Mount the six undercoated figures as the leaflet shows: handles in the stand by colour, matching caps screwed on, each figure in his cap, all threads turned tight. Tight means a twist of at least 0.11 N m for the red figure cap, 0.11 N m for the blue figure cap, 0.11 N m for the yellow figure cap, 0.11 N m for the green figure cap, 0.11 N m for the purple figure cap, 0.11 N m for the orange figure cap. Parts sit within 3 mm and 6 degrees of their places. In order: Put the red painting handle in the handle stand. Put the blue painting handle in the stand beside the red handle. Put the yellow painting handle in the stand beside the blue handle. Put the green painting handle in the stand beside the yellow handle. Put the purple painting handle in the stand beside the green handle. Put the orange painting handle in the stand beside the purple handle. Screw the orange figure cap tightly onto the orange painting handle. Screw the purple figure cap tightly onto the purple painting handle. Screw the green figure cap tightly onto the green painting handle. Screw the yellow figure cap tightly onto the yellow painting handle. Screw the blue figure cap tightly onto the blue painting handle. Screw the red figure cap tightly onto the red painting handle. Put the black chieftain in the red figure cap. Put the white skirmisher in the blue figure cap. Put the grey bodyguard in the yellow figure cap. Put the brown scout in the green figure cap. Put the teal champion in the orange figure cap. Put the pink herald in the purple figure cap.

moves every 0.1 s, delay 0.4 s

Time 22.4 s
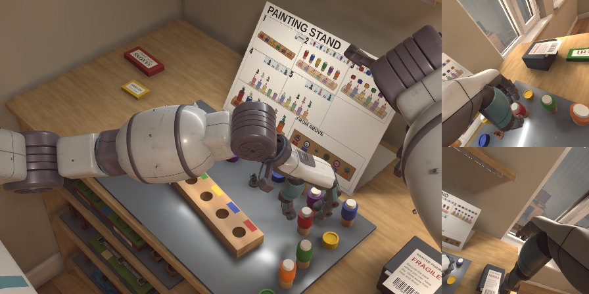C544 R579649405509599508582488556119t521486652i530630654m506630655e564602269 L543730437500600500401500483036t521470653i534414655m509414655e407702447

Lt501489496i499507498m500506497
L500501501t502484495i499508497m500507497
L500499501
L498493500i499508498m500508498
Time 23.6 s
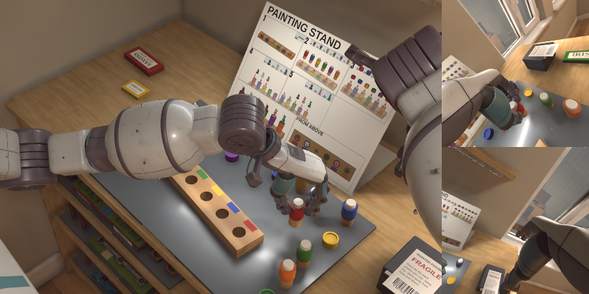C544 R579649405509599508582488556119t521486652i530630654m506630655e564602269 L536723436500600500401500483023t522464653i534421655m509421654e403702448

L468506494
L480507496
L489506498e488497503
L496504499e495497503
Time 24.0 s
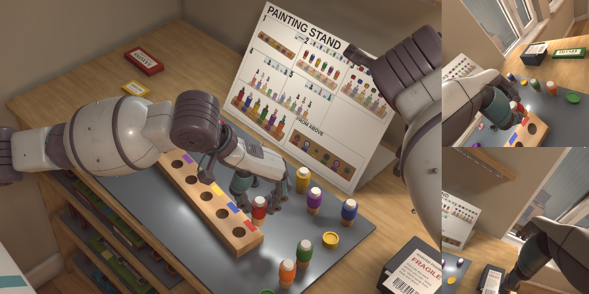C544 R579649405509599508582488556119t521486652i530630654m506630655e564602269 L515719433501600500401501483023t522465653i534421655m509421654e386702451

Le499498502
hold
hold
hold
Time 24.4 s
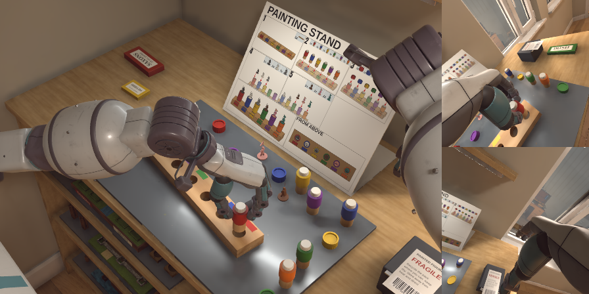C544 R579649405509599508582488556119t521486652i530630654m506630655e564602269 L508722431500600500401500483023t522465653i534421655m509421654e376702451

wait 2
L500502500501500499500
L500505500502500498500
L500509500
L500511500
L500512500
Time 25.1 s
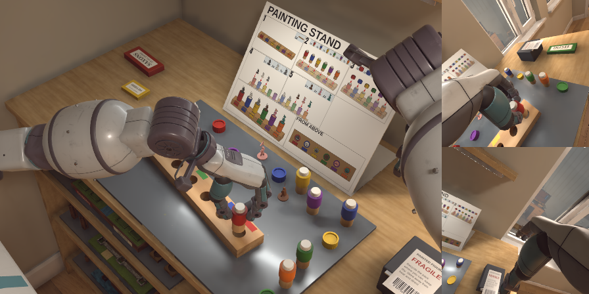C544 R579649405509599508582488556119t521486652i530630654m506630655e564602269 L508722431500600500401500483023t522465653i534421655m509421654e375702452

L500512500
L500511500
L500510500
L500507500
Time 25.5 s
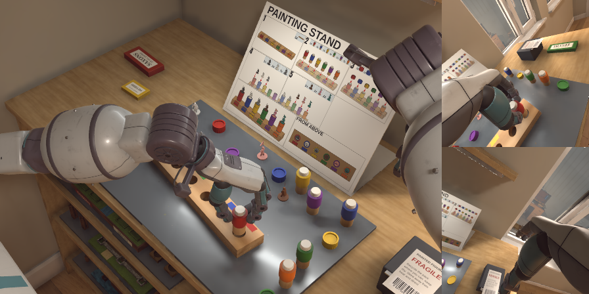C544 R579649405509599508582488556119t521486652i530630654m506630655e564602269 L508725431501600502401502483023t522465653i534421655m509421654e374703451

L500504500
L500502500
hold
hold
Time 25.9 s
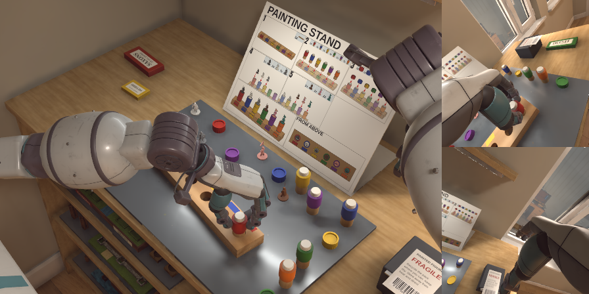C544 R579649405509599508582488556119t521486652i530630654m506630655e564602269 L508729431501600502401502483023t522465653i534421655m509421654e372704449

L500499500t501489498i499506499m499506498
L500498500t500496499i500502499m500502499
Lt500501500i500499500m500499500
hold
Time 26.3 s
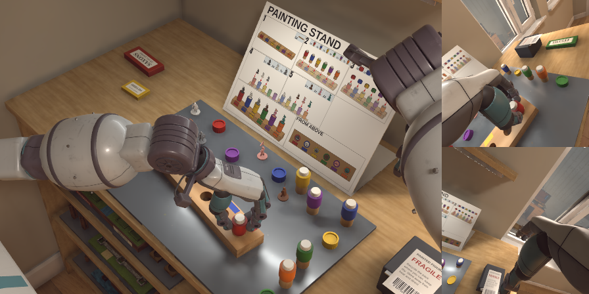C544 R579649405509599508582488556119t521486652i530630654m506630655e564602269 L508731431502600502401502483023t522465653i534421655m509421654e372704449

Li500499500m500499500
L500498500t500501500i500499500m500499500
L500492500t500503500i500497500m500497500
L500483500t500508500i500492500m500491500
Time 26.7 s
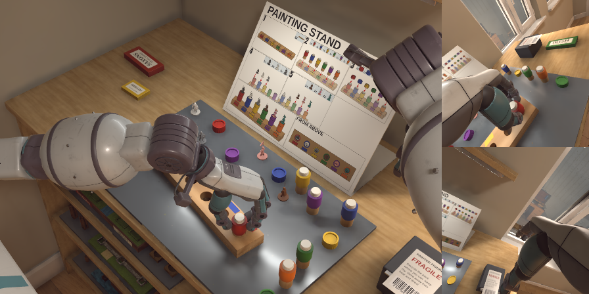C544 R579649405509599508582488556119t521486652i530630654m506630655e564602269 L508730431502600502401502483026t522466653i534420655m509420655e372704449

L500473501t500510500i500490500m500489500
L502467501t500511500i500489500m500489500
L512469502499499501500t500510500i499490500m500491500
L524477504499498501500t500506501
